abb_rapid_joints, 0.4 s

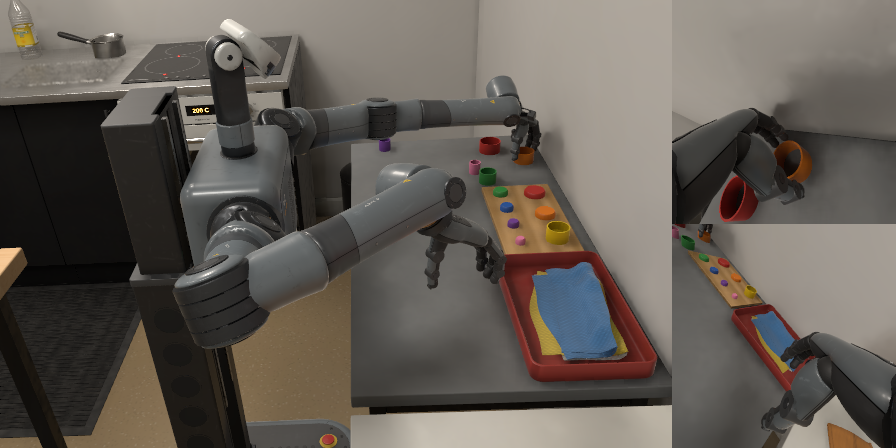R joints 55 111 -38 131 -79 57 -153, 426 -190 179, -1 0 -100, 95 32 -1, 79, tips 16 -1 124, 28 95 125, 6 95 124, -17 95 121. L joints 64 54 -55 35 55 -58 46, 728 588 33, 0 0 -100, -70 -71 0, 66, tips 16 -6 124, 27 -88 125, 6 -88 125, -13 -40 66. Torso joints 540. Base. Camera 268 -1098 829, -4 86 -51, 100 1 -7
T_ROB_R: MoveAbsJ [55.2,110.5,-37.7,131.3,-79.2,57.1,-152.6], vmax, fine, tool0;
T_ROB_R: g_MoveTo 79.4;
T_ROB_R: Set_thumb [16.2,-1.1,123.5];
T_ROB_R: Set_index [28.0,94.7,124.8];
T_ROB_R: Set_middle [5.6,95.0,124.5];
T_ROB_R: Set_ring [-16.9,95.0,121.0];
T_ROB_L: MoveAbsJ [64.1,54.0,-55.1,35.2,54.8,-57.7,45.7], vmax, fine, tool0;
T_ROB_L: g_MoveTo 65.8;
T_ROB_L: Set_thumb [16.5,-5.7,123.9];
T_ROB_L: Set_index [27.3,-87.9,124.9];
T_ROB_L: Set_middle [5.6,-88.1,124.7];
T_ROB_L: Set_ring [-13.1,-40.0,66.2];
Set_torso [539.8];
Set_base [0.0,0.0,0.0];

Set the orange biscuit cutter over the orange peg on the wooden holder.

T_ROB_R: g_MoveTo 79.5;
T_ROB_R: Set_thumb [16.5,-0.2,123.6];
T_ROB_R: Set_index [27.9,94.9,124.8];
T_ROB_R: Set_middle [5.6,95.2,124.5];
T_ROB_R: Set_ring [-16.8,94.9,120.9];
T_ROB_L: MoveAbsJ [64.0,53.5,-55.2,34.4,54.8,-57.2,45.5], vmax, fine, tool0;
T_ROB_L: g_MoveTo 66.2;
T_ROB_L: Set_thumb [16.6,-5.4,123.9];
T_ROB_L: Set_index [27.1,-88.3,124.9];
T_ROB_L: Set_middle [5.6,-87.1,124.7];
T_ROB_L: Set_ring [-13.2,-40.0,66.3];
